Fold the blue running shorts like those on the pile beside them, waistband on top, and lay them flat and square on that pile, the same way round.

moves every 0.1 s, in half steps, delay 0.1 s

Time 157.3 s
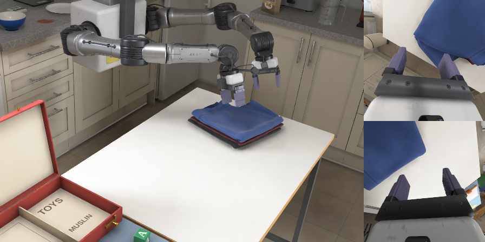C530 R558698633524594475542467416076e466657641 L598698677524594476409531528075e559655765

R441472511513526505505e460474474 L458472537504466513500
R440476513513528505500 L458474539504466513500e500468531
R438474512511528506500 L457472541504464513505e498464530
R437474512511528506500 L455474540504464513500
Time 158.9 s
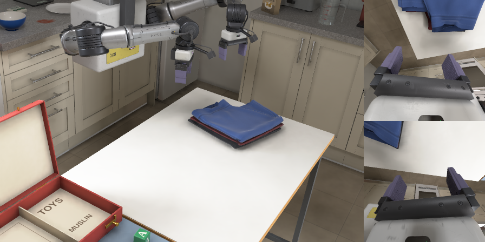C530 R511680644502600496478497402093e431643624 L562680706504600498417503445091e559637789

R466492508506512503500 L472492519503484507500
R480496506504508503500 L484496511501490504500
L495500505
R500500500500500500500
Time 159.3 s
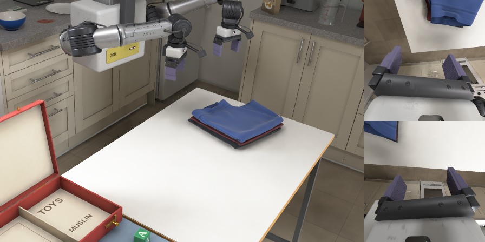C530 R504678646500600500470500405093e426643622 L557678710500600500424500435094e559636792

L500500500
hold
hold
L500500498
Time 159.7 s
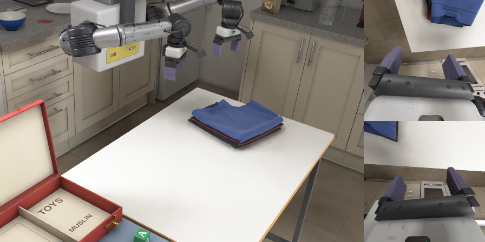C530 R503678646500600500469500405093e426643622 L557678710500600500424500435094e559636792

hold
hold
L498500500
hold
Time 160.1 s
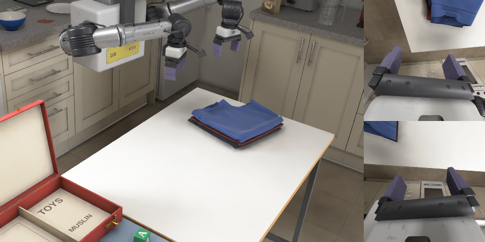C530 R504678646500600500470500405093e426643622 L557678710500600500424500435094e559636792

hold
hold
hold
hold
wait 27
done
